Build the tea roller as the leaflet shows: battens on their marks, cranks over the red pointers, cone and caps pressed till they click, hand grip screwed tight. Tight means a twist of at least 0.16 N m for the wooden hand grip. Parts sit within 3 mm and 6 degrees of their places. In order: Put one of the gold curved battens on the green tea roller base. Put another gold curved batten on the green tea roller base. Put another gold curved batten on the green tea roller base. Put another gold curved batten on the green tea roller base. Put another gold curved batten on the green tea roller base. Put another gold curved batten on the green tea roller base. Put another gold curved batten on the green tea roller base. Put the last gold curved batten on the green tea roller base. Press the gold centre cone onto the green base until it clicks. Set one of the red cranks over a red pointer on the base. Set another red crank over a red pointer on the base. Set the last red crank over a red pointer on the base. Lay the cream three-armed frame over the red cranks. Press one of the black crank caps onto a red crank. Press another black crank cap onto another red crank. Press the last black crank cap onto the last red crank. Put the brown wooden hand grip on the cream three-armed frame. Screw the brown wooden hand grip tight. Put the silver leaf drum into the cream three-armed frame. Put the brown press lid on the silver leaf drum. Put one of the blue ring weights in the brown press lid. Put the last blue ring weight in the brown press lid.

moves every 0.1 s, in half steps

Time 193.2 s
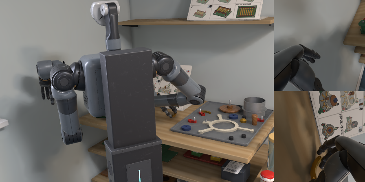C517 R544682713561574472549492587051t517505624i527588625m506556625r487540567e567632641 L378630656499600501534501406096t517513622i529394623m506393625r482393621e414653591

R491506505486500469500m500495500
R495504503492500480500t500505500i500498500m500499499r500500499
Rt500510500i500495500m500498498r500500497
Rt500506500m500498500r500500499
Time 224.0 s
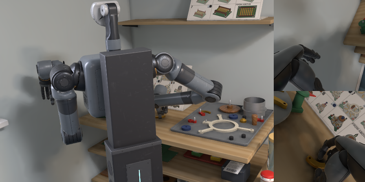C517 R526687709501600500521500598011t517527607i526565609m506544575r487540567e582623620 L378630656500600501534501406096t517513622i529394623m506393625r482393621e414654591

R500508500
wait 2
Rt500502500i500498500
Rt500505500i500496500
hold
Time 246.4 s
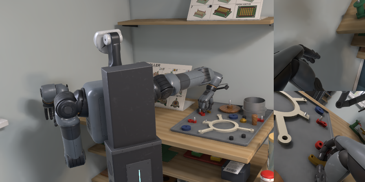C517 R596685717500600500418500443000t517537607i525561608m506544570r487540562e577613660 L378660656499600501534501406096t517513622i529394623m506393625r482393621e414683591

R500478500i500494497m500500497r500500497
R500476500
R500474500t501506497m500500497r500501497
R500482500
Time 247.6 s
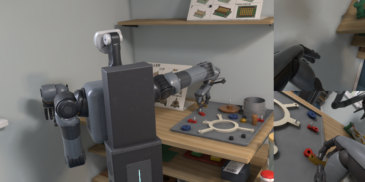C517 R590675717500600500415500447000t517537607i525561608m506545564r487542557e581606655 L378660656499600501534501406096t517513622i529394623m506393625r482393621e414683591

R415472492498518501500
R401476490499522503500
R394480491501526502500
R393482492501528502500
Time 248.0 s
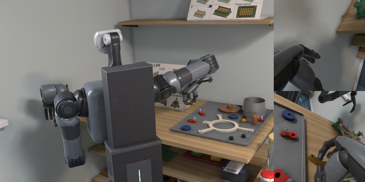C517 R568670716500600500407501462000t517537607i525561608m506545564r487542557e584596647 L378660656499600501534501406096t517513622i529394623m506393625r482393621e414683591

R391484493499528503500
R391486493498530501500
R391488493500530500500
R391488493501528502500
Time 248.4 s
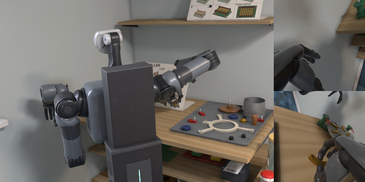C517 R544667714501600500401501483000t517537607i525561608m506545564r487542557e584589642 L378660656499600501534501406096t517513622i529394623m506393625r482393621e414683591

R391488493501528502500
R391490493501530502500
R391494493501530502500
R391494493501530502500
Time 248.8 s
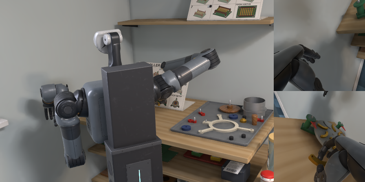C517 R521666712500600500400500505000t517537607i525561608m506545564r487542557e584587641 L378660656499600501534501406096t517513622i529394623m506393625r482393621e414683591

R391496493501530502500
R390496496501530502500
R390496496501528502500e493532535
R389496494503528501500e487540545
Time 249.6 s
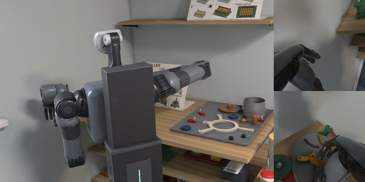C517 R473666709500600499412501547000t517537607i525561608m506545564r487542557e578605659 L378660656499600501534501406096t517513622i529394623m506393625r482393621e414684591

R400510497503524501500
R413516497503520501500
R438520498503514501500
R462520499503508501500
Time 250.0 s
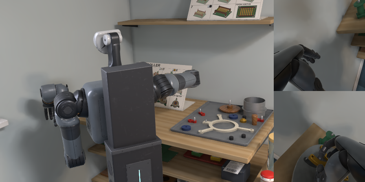C517 R457670709500600500419500559000t517537607i525561608m506545564r487542557e566619671 L378660656499600501534501406096t517513622i529394623m506393625r482393621e414684591

R481514498
R496506500501502502500
R500500500
hold
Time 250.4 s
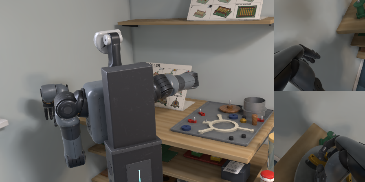C517 R455671708499600500420499560000t517537607i525561608m506545564r487542557e564621672 L378660656499600501534501406096t517513622i529394623m506393625r482393621e414684591

hold
hold
R503502501500496500500
R504506503500492500500
R504510503
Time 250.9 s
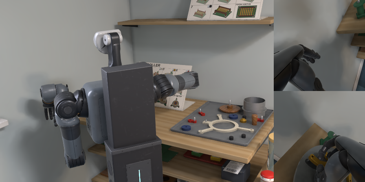C517 R456672709499600500418499557000t517537607i525561608m506545564r487542557e565621672 L378660656499600501534501406096t517513622i529394623m506393625r482393621e414684591

R503512501
R502510499
R503506496t501505498i499493496r500501499
R500504496
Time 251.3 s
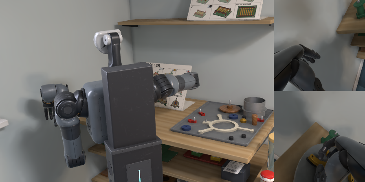C517 R456674709499600500418499557000t517537607i525561608m506545564r486542557e565622671 L378660656500600501534501406096t517513622i529394623m506393625r482393621e414684591

R496502497
R496502500
R497502504
R500500504
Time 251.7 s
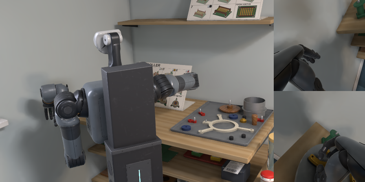C517 R456674709499600500418499557000t517537607i525560608m506545564r486543556e564623671 L378660656499600501534501406096t517513622i529394623m506393625r482393621e414684591

R504500503
R503502501
R500504500
R500508500
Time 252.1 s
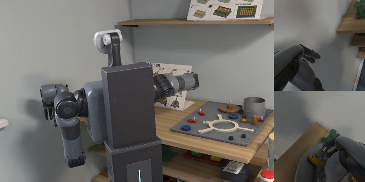C517 R456675709499600500418499557000t517537607i525560608m506545564r486543556e564623671 L378660656500600501534501406096t517513622i529394623m506393625r482393621e414684591

R500508500
hold
hold
Rt501504499i500495498
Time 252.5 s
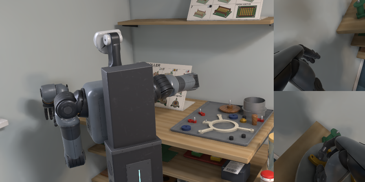C517 R456676709499600500418499557000t517537607i525560608m506545564r486543556e564623671 L378660656499600501534501406096t517513622i529394623m506393625r482393621e414684591

Rt500501499i500498499
Rt500499500i500501500
Rt500499500
Rt500498500i500502500
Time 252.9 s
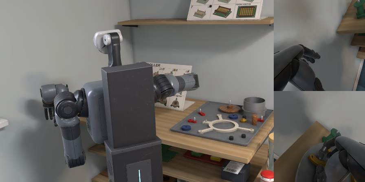C517 R456676709499600500418499557001t517535607i525561608m506545564r486543556e564623671 L378660656499600501534501406096t517513622i529394623m506393625r482393621e414684591

Rt500497500i500503500
Rt500495500i500504500
Ri500502500
hold
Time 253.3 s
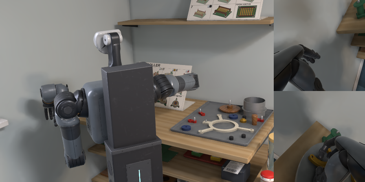C517 R456676709499600500418499557007t517531607i526565608m506545564r486543556e564623671 L378660656499600501534501406096t517513622i529394623m506393625r482393621e414684591

Rt500499500i500499500
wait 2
Rt500498500m500499504r500498504e499508498
Ri500501501m500500506r500499505e498534492
Rt501498501m500500506r500499505e495558487
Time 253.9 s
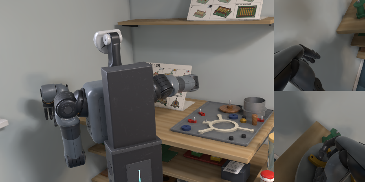C517 R456676709499600500418499557008t517529607i526564608m506544567r487542559e564627671 L378660656499600501534501406096t517513622i529394623m506393625r482393621e414683591

Rt501498501m500500506r500499506e491570482
R498500501502500499500m500499505r500499505e485572480
Rr500499504e480572479
R499500498e477572476
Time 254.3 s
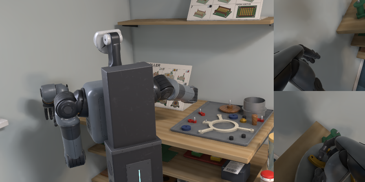C517 R456676709499600500418499557010t517528608i526565609m506544574r487541565e561642666 L378660656499600501534501406096t517513622i529394623m506393625r482393621e414683591

Re483546484
R500500500
hold
hold
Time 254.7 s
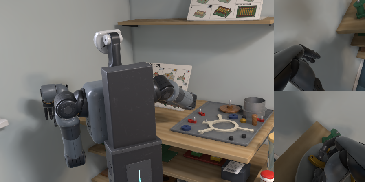C517 R456676709500600500418500557010t518528608i526565609m506543574r487540566e559648664 L378660656499600501534501406096t517513622i529394623m506393625r482393621e414684591

R503486501
R508472503
R530468507500498500500m500500501r500500501
R556472512t499497500i500503500
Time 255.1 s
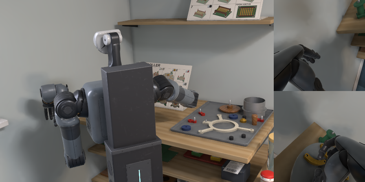C517 R461671710500600500417499556010t517527608i526565609m506543575r487540566e562645664 L378660656500600501534501406096t517513622i529394623m506393625r482393621e414684591

R580480515500496500500t500492500i501509500
R594484517500494500500t500491500i501512500
R599488519499494498500t500491500
R600490516499494498500e559460445
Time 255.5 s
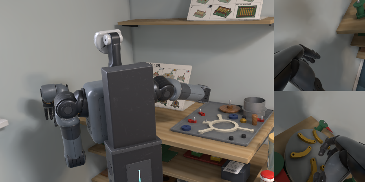C517 R481667714500600500415500553026t517517608i527576609m506543575r487540567e576636655 L378660656500600501534501406096t517513622i529394623m506393625r482393621e414684591

R602492511500492500500
R603496508499492498500
R603496508499494498500
R604496505499494498500e529490442
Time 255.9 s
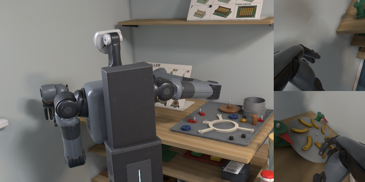C517 R504666716500600501412499548028t517516608i527577609m506543575r487540567e586628642 L378660656500600501534501406096t517513622i529394623m506393625r482393621e414684591

R604498501499494498500
R604500501499494498500
R605500498497494499500
R606500495497494499500
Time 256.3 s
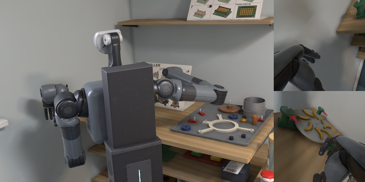C517 R527666715499600500410499544028t517516608i527577609m506543575r487540567e590631629 L378660656500600501534501406096t517513622i529394623m506393625r482393621e414684591

R605502491499494498500
R605502489499492498500
R605504485499492498500
R604504483497494499500e502506470
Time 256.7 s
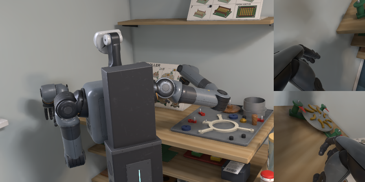C517 R550666712500600501408499539028t517516608i527577609m506543575r487540567e591635621 L378660656500600501534501406096t517513622i529394623m506393625r482393621e414684591

R604504480497494499500e502500474
R604504478499494498500
R602506475499494498500
R603508472497494499500
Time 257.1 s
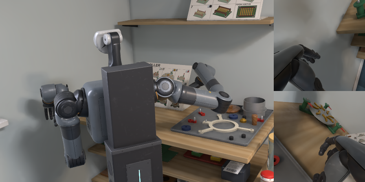C517 R573667707499600501406499534028t517516608i527577609m506543575r487540567e591635615 L378660656500600501534501406096t517513622i529394623m506393625r482393621e414683591

R601508469497494499500
R600508467499494498500
R600508462499494498500e505488493
R599510461497494499500
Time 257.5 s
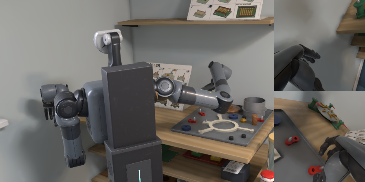C517 R594668699499600501404499530028t517516608i527577609m506543575r487540567e592635613 L378660656500600501534501406096t517513622i529394623m506393625r482393621e414683591

R598510459497494499500
R596512455496494497500e508476503
R594514452496492497500e511458499
R593514450499492498500e512446501
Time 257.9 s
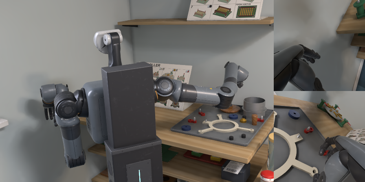C517 R615670689499600500403499524028t517516608i527577609m506543575r487540567e593629613 L378660656500600501534501406096t517513622i529394623m506393625r482393621e414684591

R591516449499494498500e507460510
R588518448499494498500e504468521
R576518452e501476524
R564520458499496498500e497486529
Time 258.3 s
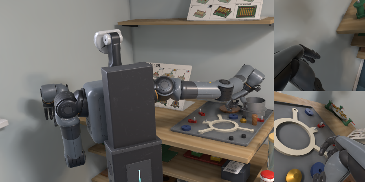C517 R633674678499600501402499520028t517516608i527577609m506543575r487540567e594621616 L378660656499600501534501406096t517513622i529394623m506393625r482393621e414683591

R544522468e496498527
R528522479e498504521
R512514492e499504512
Re502498504
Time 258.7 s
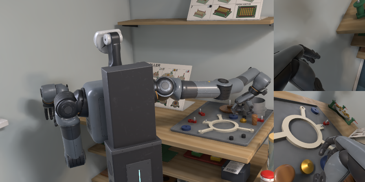C517 R638678674500600501402499519028t517516608i527577609m506543575r487540567e594621621 L378660656499600501534501406096t517513622i529394623m506393625r482393621e414683591

R500500500
hold
R499502498
R500508491
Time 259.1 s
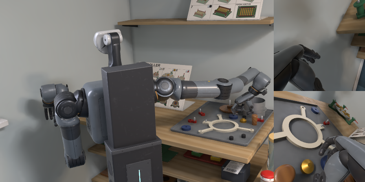C517 R638678674500600500402500519028t517516608i527577609m506543575r487540567e594621621 L378660656499600501534501406096t517513622i529394623m506393625r482393621e414684591

R503514483
R503520483
R501526488
R500526496
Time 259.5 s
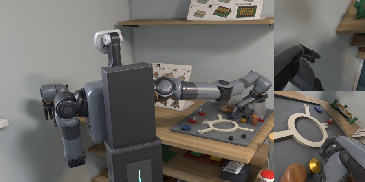C517 R638683671500600500402500519028t517516608i527577609m506543575r487540567e594623619 L378660656499600501534501406096t517513622i529394623m506393625r482393621e414684591

R501524497
R500520500
R500514500
R500506500
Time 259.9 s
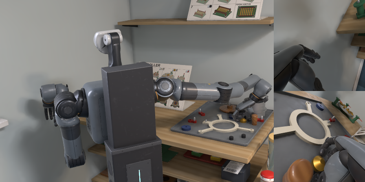C517 R638687671500600500402500519028t517516608i527577609m506543575r487540567e593625620 L378660656499600501534501406096t517513622i529394623m506393625r482393621e414684591

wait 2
R500502500t500505500i499495500
R500504500
hold
Rt500503500i499495500
